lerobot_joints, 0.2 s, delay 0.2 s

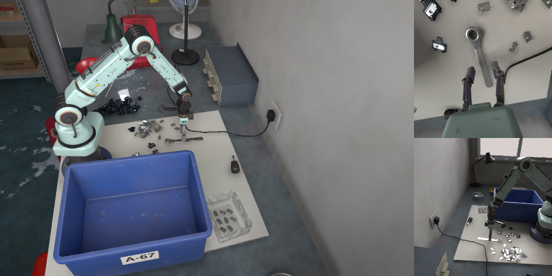R joints -21 46 9 109 7 26 15, 330 166 40, -1 0 -100, -16 99 0, 35. Camera 354 -654 858, 6 70 -71, 100 -2 7
{"j1.pos": -20.9, "j2.pos": 45.9, "j3.pos": 8.8, "j4.pos": 109.1, "j5.pos": 7.0, "j6.pos": 25.6, "j7.pos": 14.6, "grip.pos": 38}

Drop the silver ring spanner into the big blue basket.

{"j1.pos": -20.9, "j2.pos": 47.5, "j3.pos": 8.6, "j4.pos": 108.8, "j5.pos": 7.0, "j6.pos": 23.9, "j7.pos": 14.4, "grip.pos": 38}
